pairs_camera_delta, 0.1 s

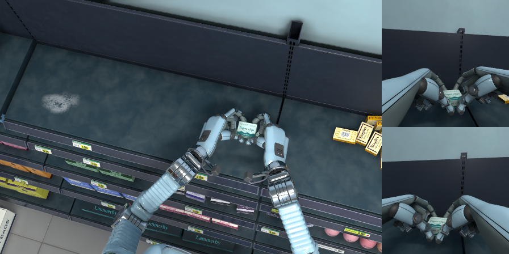R 188 14 1541, -48 -1 88, 28 -95 14, 23, tips 18 55 128, 16 121 128, 7 68 80, -10 64 58, -22 62 51. L 151 8 1550, 76 23 61, -16 97 -16, 18, tips 17 -59 128, 17 -118 128, 7 -69 79, -9 -62 59, -21 -62 52. Camera 1542, -10 -37 -92

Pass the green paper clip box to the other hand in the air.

R: position x=+3 y=+1 z=-1 grip=+29 thumb thumb_x=-2 thumb_y=-24 thumb_z=-2 index index_x=+0 index_y=+19 index_z=+0 middle middle_x=+0 middle_y=+0 middle_z=+1 ring ring_x=+0 ring_y=-1 ring_z=+5 little little_x=+1 little_y=-1 little_z=+4 | L: position x=-2 y=-1 z=+1 rotation rx=-0.1 ry=+0.1 rz=+0.2 grip=-15 thumb thumb_x=-1 thumb_y=-4 thumb_z=+0 index index_x=+1 index_y=+9 index_z=-1 middle middle_x=+1 middle_y=+1 middle_z=-4 ring ring_x=-1 ring_y=-2 ring_z=-1 little little_x=+1 little_y=+0 little_z=+0
